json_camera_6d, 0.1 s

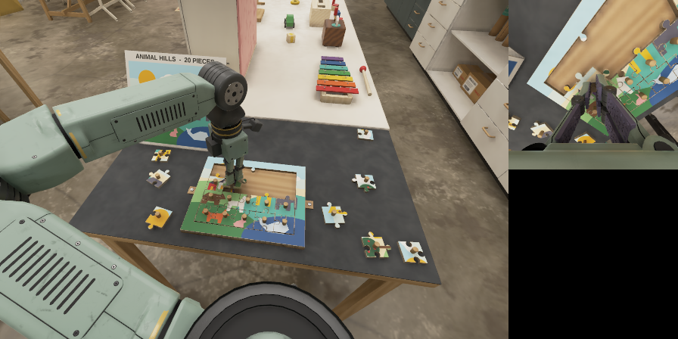R -56 12 611, 0 66 75, 56 62 -55, 8. Base. Camera 529, 0 -66 -75
{"arm": {"position": [-0.056, 0.012, 0.611], "rotation": [0.826, -0.427, 0.369, 0.564, 0.620, -0.546], "gripper": 0.008}, "base": [0.000, 0.000, 0.000]}

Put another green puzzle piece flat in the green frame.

{"arm": {"position": [-0.058, 0.019, 0.618], "rotation": [0.826, -0.424, 0.371, 0.563, 0.620, -0.546], "gripper": 0.000}, "base": [0.000, 0.000, 0.000]}
